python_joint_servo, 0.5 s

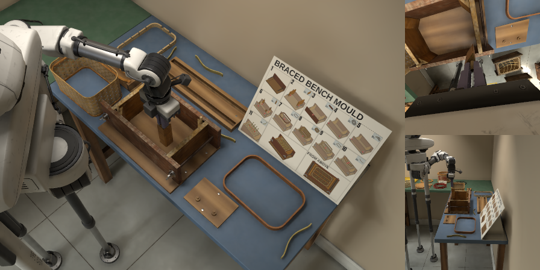R joints -114 107 73 138 -113 -88 -68, 471 197 259, 1 0 -100, 67 -74 0, 8. Torso joints 684. Base. Camera 532 -505 1264, 4 54 -84, 100 -8 -1
arm.servo_j([-1.990, 1.866, 1.279, 2.408, -1.978, -1.533, -1.187])
arm.gripper.move(0.008)
torso.move(0.684)
base.move(0.000, 0.000, 0.000)

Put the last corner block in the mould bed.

arm.servo_j([-1.953, 1.811, 1.453, 2.474, -1.806, -1.448, -1.254])
arm.gripper.move(0.000)
